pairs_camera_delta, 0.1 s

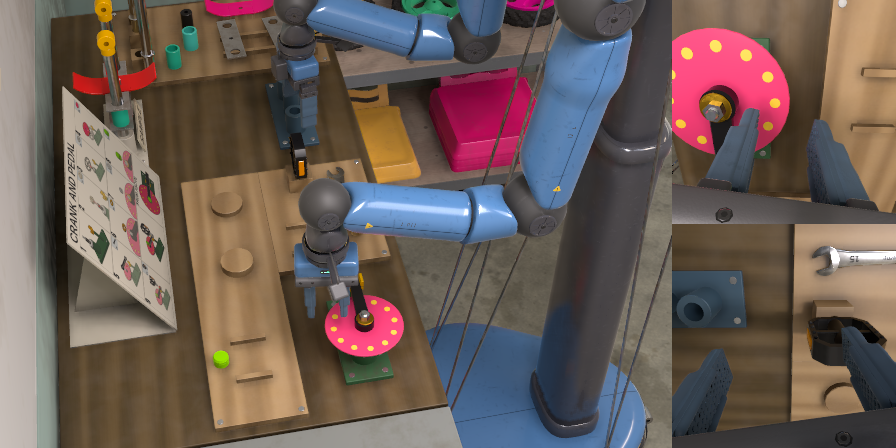R -68 -222 2090, 1 71 71, 36 65 -66, 88. L -14 129 1759, 1 70 71, -100 3 -1, 40. Base. Camera 2295, -1 -71 -71

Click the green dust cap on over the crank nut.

R: position x=+0 y=+0 z=+0 | L: position x=-28 y=+10 z=+7 rotation rx=-0.2 ry=-12.4 rz=-12.4 | base forward=+0 left=+0 turn_left=+0.0
